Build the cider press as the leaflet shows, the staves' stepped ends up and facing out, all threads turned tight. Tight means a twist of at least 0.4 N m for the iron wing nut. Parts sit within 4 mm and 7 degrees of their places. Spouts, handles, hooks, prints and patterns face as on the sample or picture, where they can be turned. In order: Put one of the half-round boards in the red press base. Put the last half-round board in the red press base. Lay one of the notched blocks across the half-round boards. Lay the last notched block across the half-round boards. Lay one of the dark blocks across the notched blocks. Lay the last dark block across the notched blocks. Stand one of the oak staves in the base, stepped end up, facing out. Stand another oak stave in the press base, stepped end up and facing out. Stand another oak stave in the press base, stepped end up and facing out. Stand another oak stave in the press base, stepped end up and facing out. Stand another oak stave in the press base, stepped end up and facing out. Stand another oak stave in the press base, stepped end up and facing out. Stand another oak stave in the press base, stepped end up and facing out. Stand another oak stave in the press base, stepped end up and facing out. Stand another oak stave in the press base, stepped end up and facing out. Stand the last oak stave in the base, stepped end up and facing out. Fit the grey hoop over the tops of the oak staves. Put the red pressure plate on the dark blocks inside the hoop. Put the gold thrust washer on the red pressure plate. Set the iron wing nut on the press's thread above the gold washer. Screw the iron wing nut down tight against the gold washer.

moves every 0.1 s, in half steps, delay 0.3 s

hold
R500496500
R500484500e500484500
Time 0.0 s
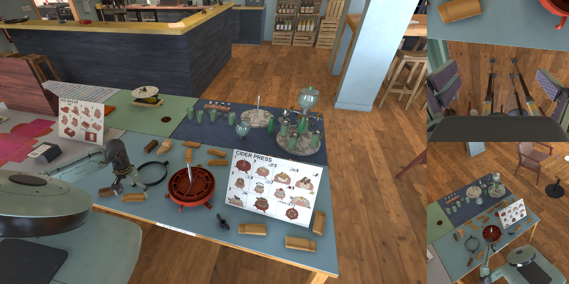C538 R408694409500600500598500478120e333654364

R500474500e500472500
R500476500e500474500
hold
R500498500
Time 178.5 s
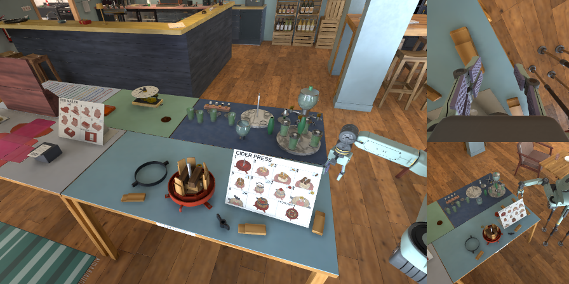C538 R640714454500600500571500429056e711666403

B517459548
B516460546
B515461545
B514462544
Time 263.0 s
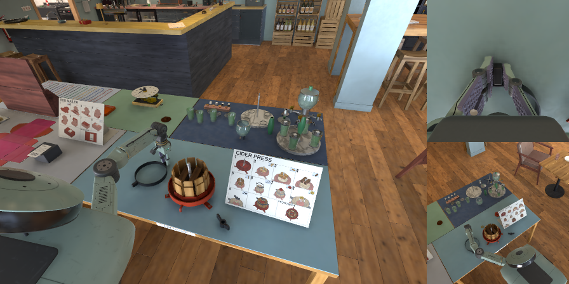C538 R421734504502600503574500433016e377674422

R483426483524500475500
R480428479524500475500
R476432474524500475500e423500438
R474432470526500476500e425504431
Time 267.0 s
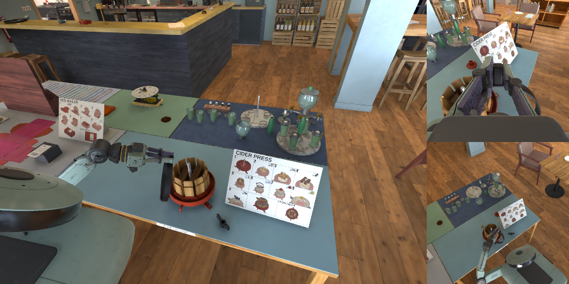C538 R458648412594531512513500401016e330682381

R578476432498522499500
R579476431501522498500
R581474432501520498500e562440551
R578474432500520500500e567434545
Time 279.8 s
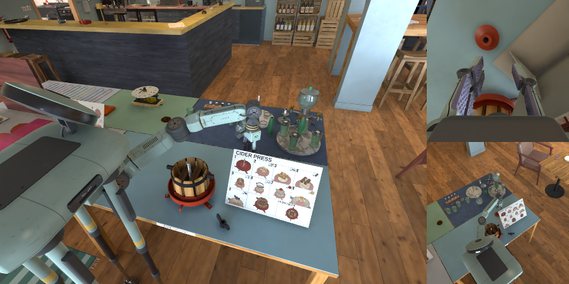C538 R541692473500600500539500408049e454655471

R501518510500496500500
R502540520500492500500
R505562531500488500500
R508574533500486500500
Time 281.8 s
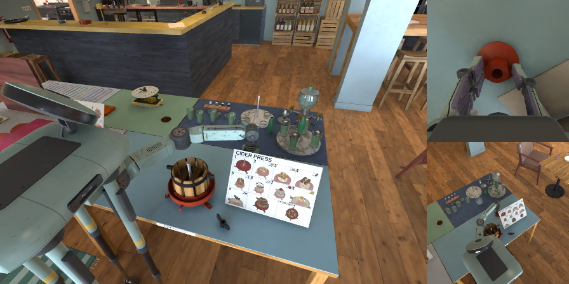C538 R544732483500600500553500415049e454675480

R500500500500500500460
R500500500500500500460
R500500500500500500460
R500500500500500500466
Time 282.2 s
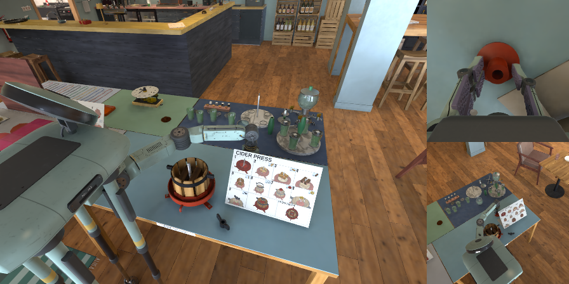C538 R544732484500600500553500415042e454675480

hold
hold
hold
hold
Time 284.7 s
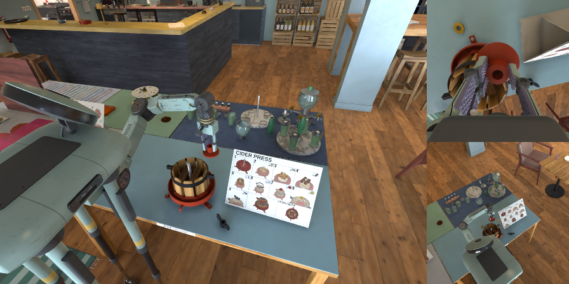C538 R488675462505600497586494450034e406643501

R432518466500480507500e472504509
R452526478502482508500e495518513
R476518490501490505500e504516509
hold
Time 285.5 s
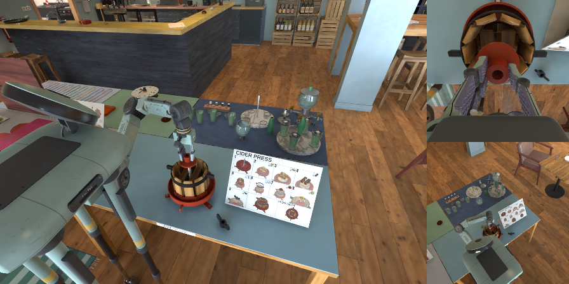C538 R465677449500600500595500470034e397643503

R501514498
R500518500
R500532500
R500548500
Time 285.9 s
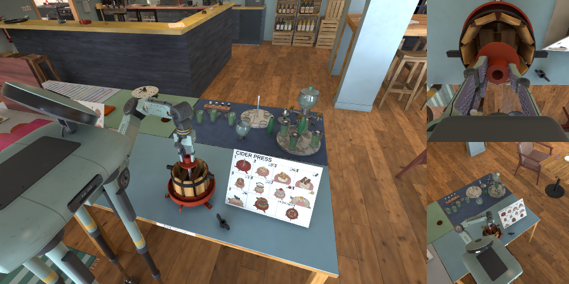C538 R465680449500600500595500470034e397644503

R500558500
R500556500
R498546499
R498530499
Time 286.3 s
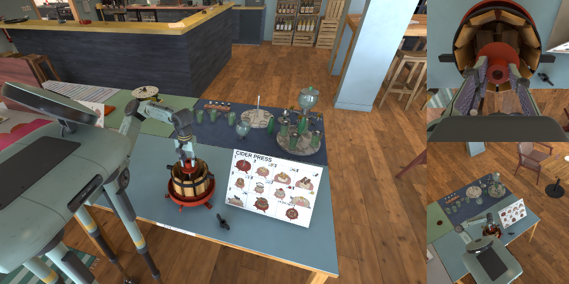C538 R465690449500600500595500469034e397648506

R500512500
hold
hold
R500500500502500501510
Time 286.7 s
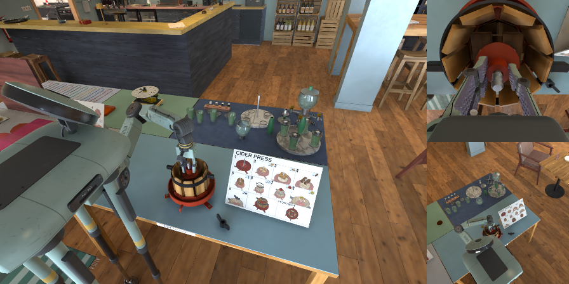C538 R465698449500600500595500470034e397652507

hold
hold
hold
hold
hold
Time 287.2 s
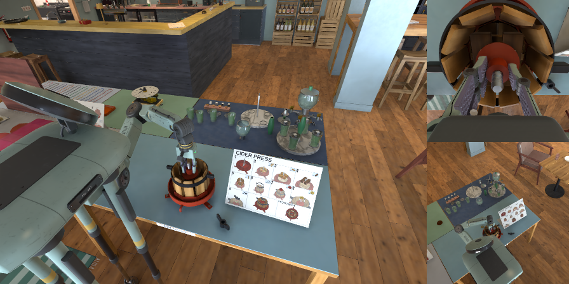C538 R465698449500600500595500470041e397651507

R500486500
R500460500
R499450513500496500500
R500462539500490500500
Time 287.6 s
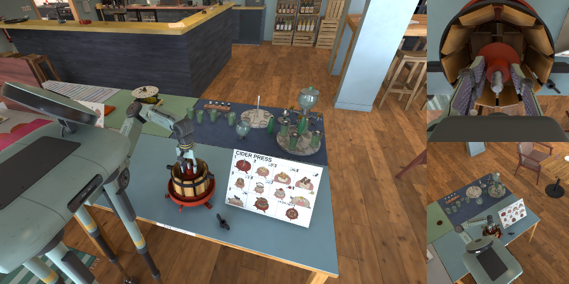C538 R465697449500600500595500470045e397651507

R505476569500488500500
R515482591499490502500e468506507
R523490602499492502506
R523504602499494502500
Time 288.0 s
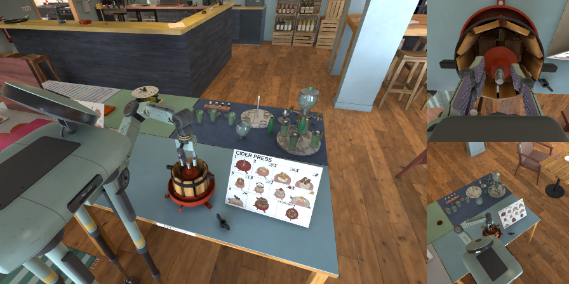C538 R466688457500600500597500475044e393649507

R518530595
R511562579502498501500
R507586558
R504598544501502498500e479552515
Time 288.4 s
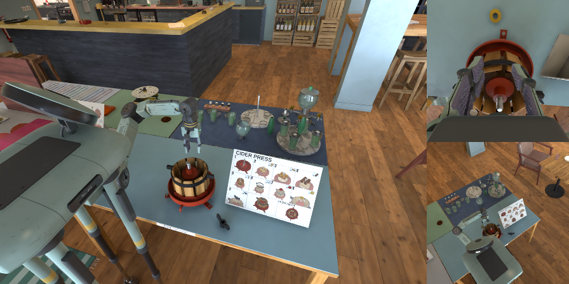C538 R470689479499600498598501479050e389654509

R502602539e477554514
R502602539501502498500e481552512
R505596534501502498500
R504586524504502498500
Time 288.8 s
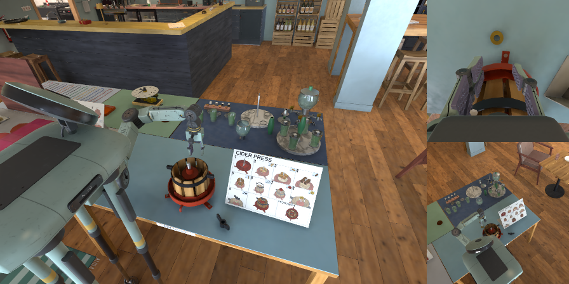C538 R471709490499600498598501479051e385666512

R503560511
R501526503
hold
hold
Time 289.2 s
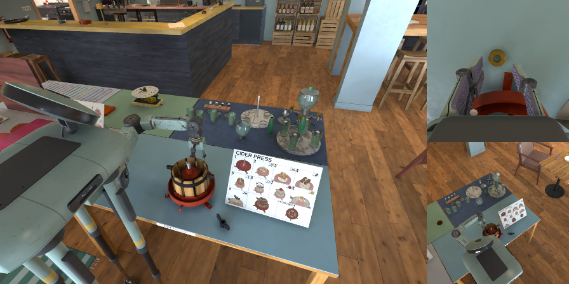C538 R472727496500600500597500478051e384675514

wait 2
R497498501
hold
R500500500
hold
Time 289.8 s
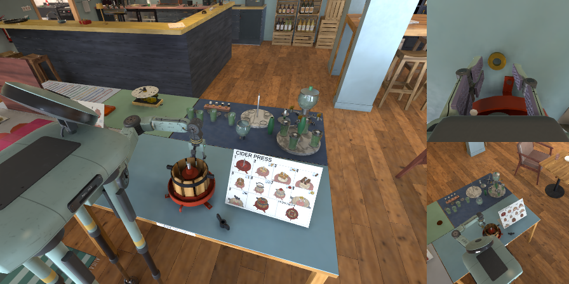C538 R472728496500600500598500478050e383676514

hold
R500522500
R498542499
R498542499e495514501
R500528500
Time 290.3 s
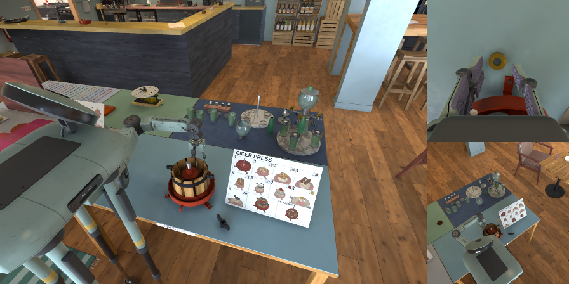C538 R471729496500600500598500478050e383677514

R500514500
hold
hold
R500498500500500500460
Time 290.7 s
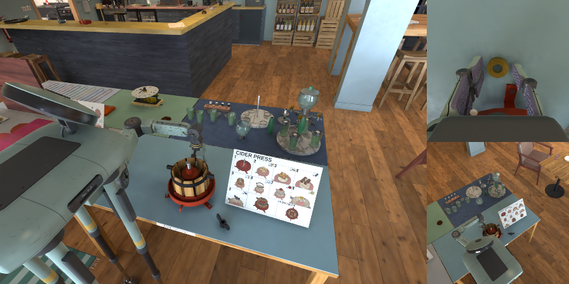C538 R471736495500600500598500478050e383679514

R500500500500500500460
R500500500500500500460
R500502500500500500460
R500500500500500500464
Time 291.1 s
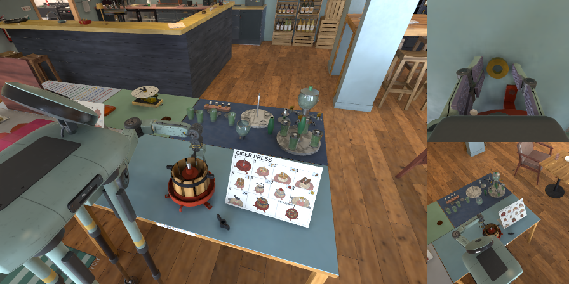C538 R471736496500600500598500478043e383679514

hold
hold
hold
hold
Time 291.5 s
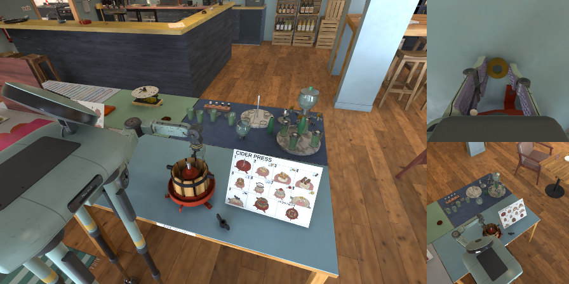C538 R471736495500600500598500478036e383679514

hold
R502476501498498499500
R502448504498494499500
R502422508497488501500
R503406511496484502500e506450494
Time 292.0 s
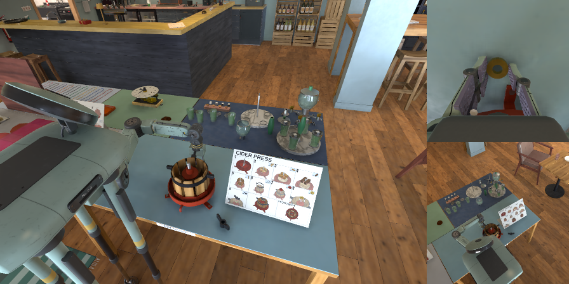C538 R471736495500600500598500478035e383679514

R502400501496482502500e507446492
R497398489497480501500e503446490
R491402472498478499500e500446488
R488408458501480498500e499444486
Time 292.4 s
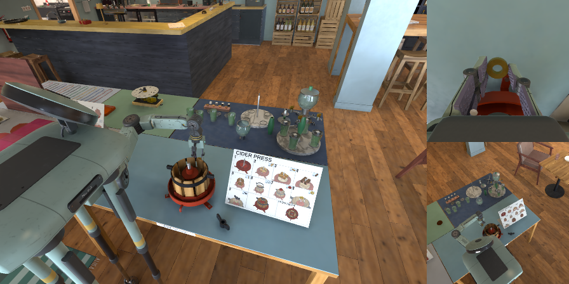C538 R472718497500600498599500487035e384669513

R485416447503482499500e500444484
R483420436503480499500e500442481
R479430429503476499500
R476440423501474498500
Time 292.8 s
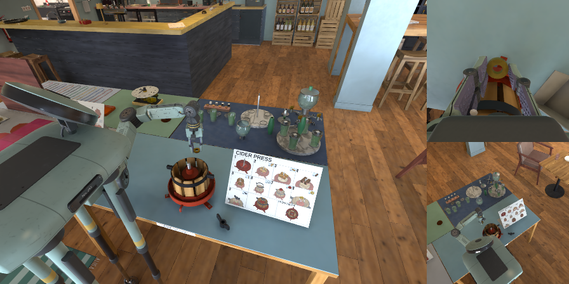C538 R470697490501600498600499503035e384657510

R474456415498474499500
R474474407497472498500
R487486401496472500500
R504492404496476502500e546476486
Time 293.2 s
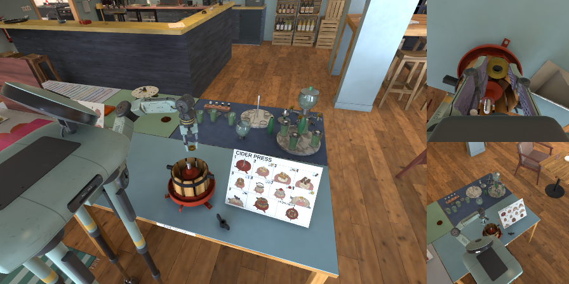C538 R465683474503600500598497521035e383646506

R513504424500478504500e556486489
R513516452501480505500
R509512477500488504500
hold
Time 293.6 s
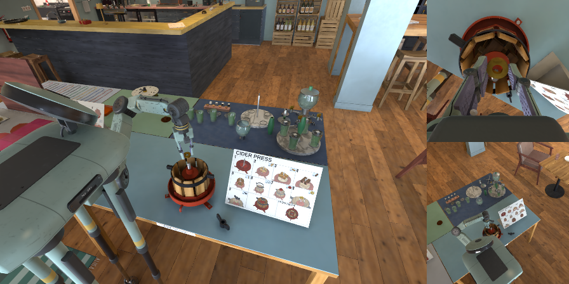C538 R464680454502600500592498539035e390639502

R500502500
hold
hold
R500506500
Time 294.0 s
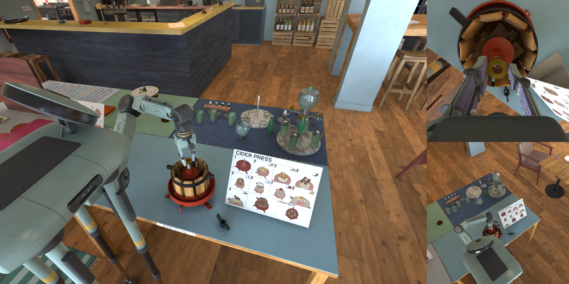C538 R465682449500600500589500546035e393638501

R500512500
R500516500
R500518500
R500524500
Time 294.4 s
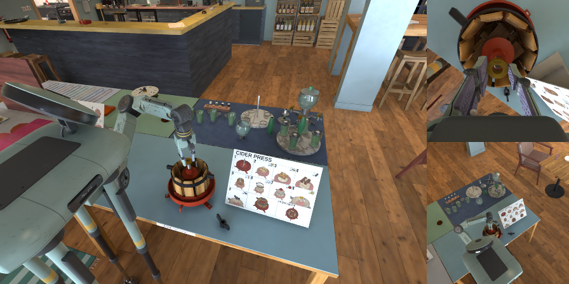C538 R465683449500600500589500546035e393638501

R502530501
R500530500
R500524500
R500514500
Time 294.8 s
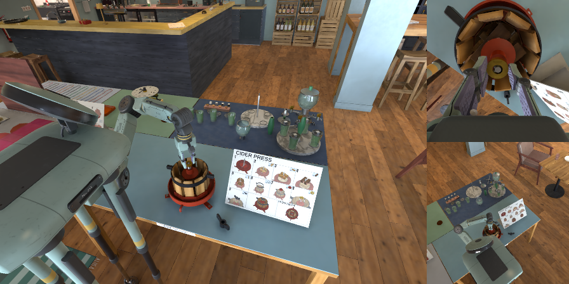C538 R465688449500600500589500546035e393640502

R500504500
hold
hold
R500502500500500500511
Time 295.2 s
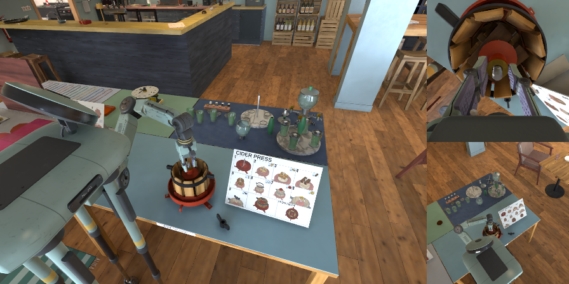C538 R465692449500600500589500546035e393641503

hold
hold
hold
hold
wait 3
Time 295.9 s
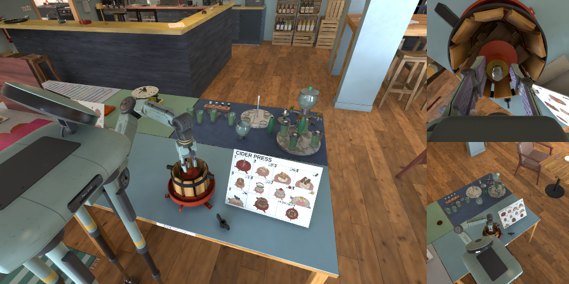C538 R465692449500600500589500546047e393642503

R500486500
R500460500
R508440495
R521428485498502499500e533486487
R542448469497504501500e566500488
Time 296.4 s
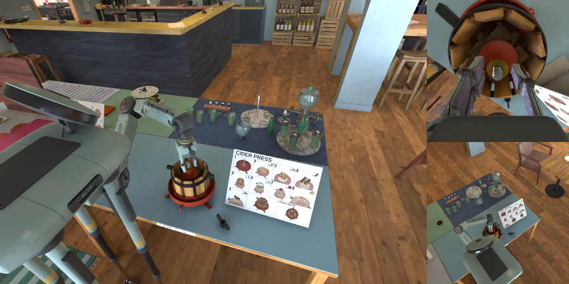C538 R465690449500600500589500546047e393640502

R566486453497506501500e588500478
R577520441499506502500
R579536438
R574544439498504499500e599534475
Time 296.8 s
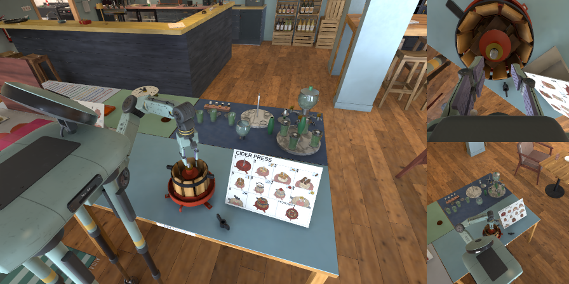C538 R472677445500600498590501544047e405639499

R574550439498504499500e600546474
R574554439500504500500
R572552438
R568552438499502497500
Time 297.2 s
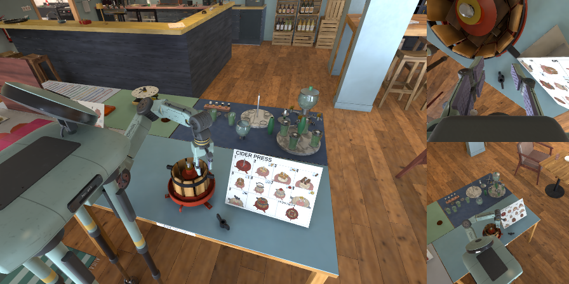C538 R488685431498600497591502541047e427643492

R568556438499502497500
R564556436502502497500
R562554432e562520439
R554550434502498497500e551518442
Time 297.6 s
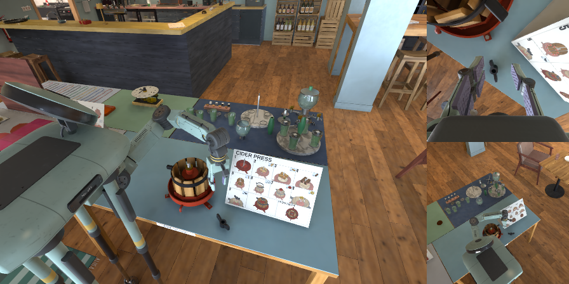C538 R504697418498600498592503539047e443649481

R543544444e542518450
R527530463500498496500
R512514484
R502504497
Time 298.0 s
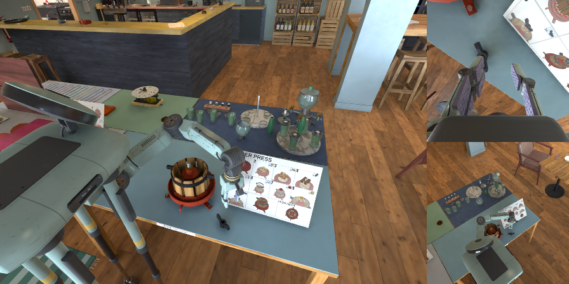C538 R516708404499600500592501539047e455653469

hold
R500500500500500500500
B497503503
B489509513
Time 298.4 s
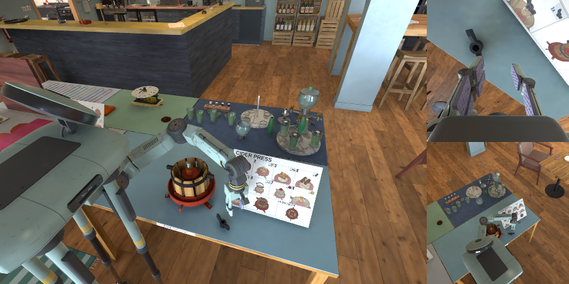C538 R519710401500600500592500540047e457654467

B478518527
B467525539
B460531547
B457533551
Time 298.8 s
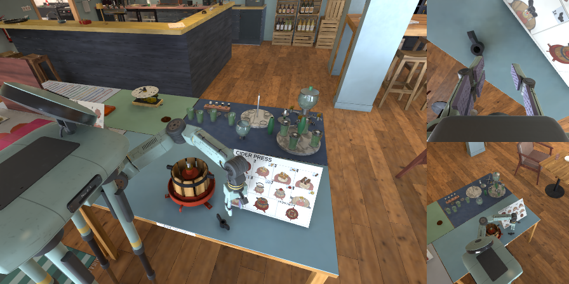C538 R515711403500600500591500542047e448654467

B458532550
B464527543
B472522534
B483513520
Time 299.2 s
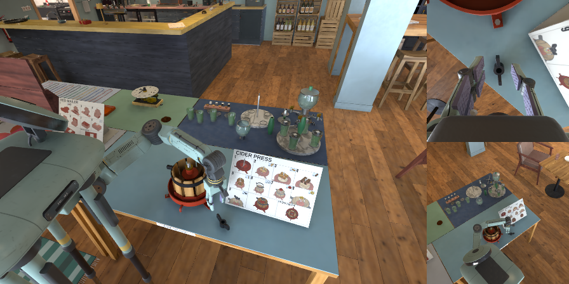C538 R490710411500600500584500555047e415654465

hold
hold
hold
hold
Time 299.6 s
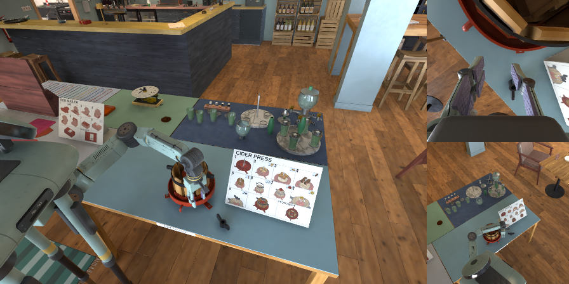C538 R475710413501600500578499562047e399654462

hold
hold
R524502491500502500500
R550504479
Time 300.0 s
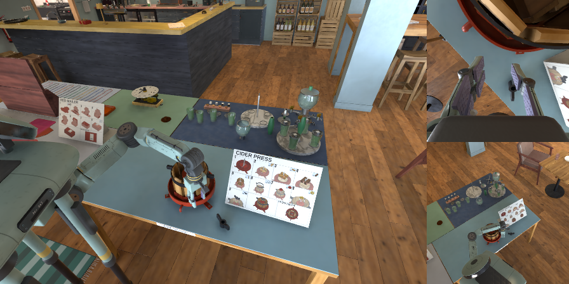C538 R476710413500600500579500562047e400654462

R573510464499502502500
R582518456500502500500
R585526451e565524415
R582536453e560528412
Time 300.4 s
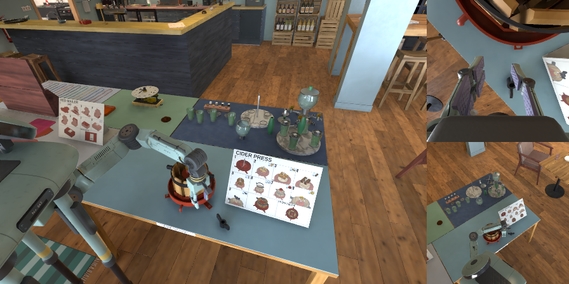C538 R484711410500600500579500561047e408657454

R563542465e543530432
R538546479501502498500
R517528491
hold
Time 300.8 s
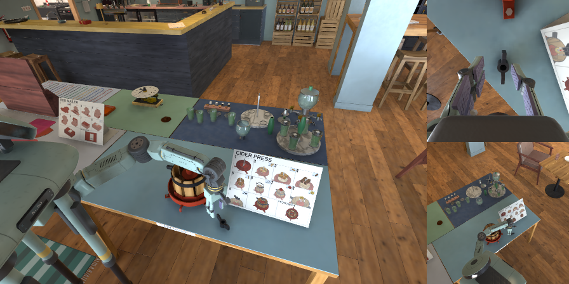C538 R501717401499600499580501560047e420663437

hold
hold
hold
hold
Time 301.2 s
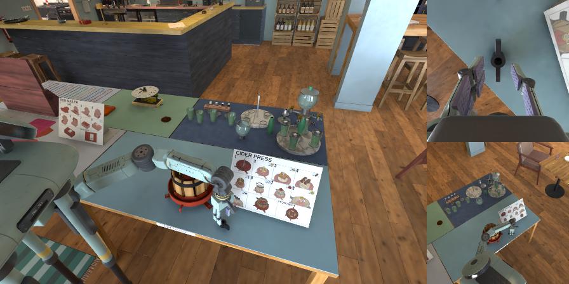C538 R504722399500600500580500560047e422665435

R503500499
hold
R502500501
hold
